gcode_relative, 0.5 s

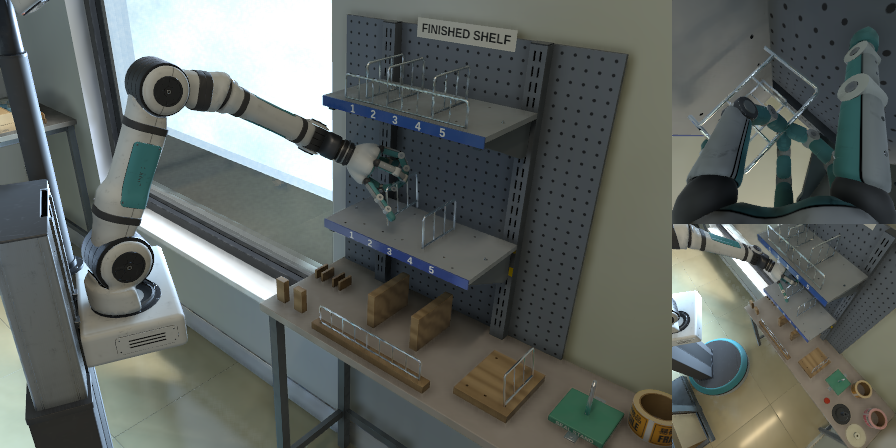R 742 23 393, 80 -42 -43, 21 -49 85, 3, tips 0 -8 132, 100 -32 140, 7 8 133, -6 8 133, -100 -32 140. Base. Camera 54 -1169 988, 35 82 -46, 92 -39 0

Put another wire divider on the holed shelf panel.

G91 G1 X0.2 Y0.3 Z-5.7 A0.5 B0.2 C0.2 S0.2
